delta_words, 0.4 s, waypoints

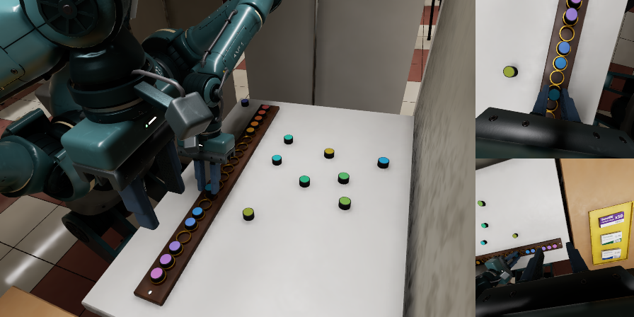R -117 252 249, 0 100 0, -40 0 -92, 44. L -125 486 507, -10 97 -24, -92 0 40, 22. Base. Camera 532, -8 63 77, 99 12 0

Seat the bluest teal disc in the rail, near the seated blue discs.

R right 0 L down 11 close 6 B500500500
